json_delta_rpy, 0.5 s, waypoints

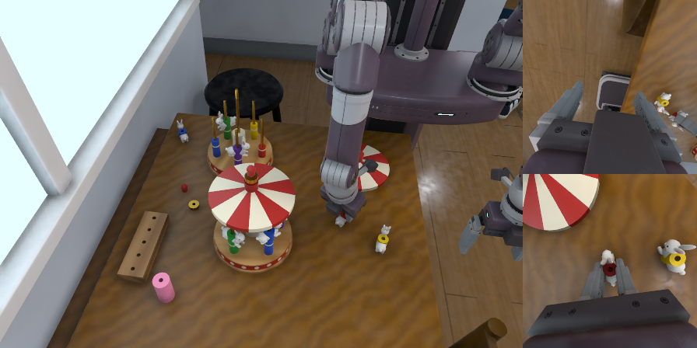R 344 -138 33, -28 19 -94, 56 83 0, 24. L 467 145 126, 0 0 -100, 0 -100 0, 94. Base. Camera 982 -248 829, -67 -11 -73, -16 99 0

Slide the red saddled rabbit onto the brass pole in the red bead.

{"right": {"position": {"x": -8.3, "y": -11.5, "z": 20.0}, "rotation": {"roll": 0.0, "pitch": -0.1, "yaw": 0.5}, "grip": 0.00}, "left": {"position": {"x": -0.2, "y": -0.3, "z": 0.1}, "rotation": {"roll": 0.0, "pitch": -0.1, "yaw": 0.0}}, "base": {"forward": 0.2, "left": -0.3, "turn_left": 0.1}}
